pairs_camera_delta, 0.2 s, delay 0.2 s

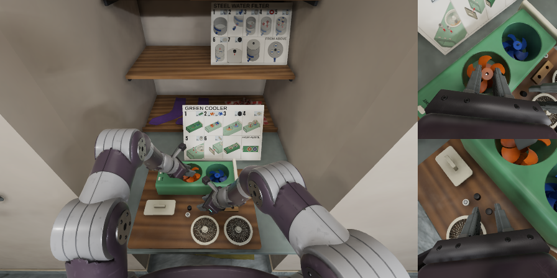R -24 272 801, -50 39 77, 49 -60 63, 34. L -88 147 873, 48 31 82, 61 55 -56, 28. Base. Camera 816, 0 -72 -69

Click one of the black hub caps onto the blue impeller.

R: position x=+0 y=+0 z=+0 | L: position x=+0 y=+9 z=+7 rotation rx=-0.3 ry=-0.2 rz=+0.1 grip=-28 | base forward=+0 left=+0 turn_left=+0.0
